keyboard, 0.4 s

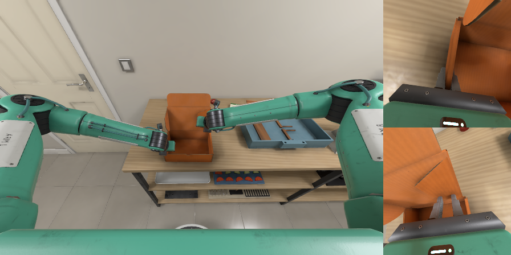R 65 497 502, -15 76 63, 98 20 -1, 22. L -139 605 414, 0 91 42, 100 0 -1, 9. Base. Head 0 46. Camera 1495, 0 72 70, 100 0 0

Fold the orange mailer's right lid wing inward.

L> x9
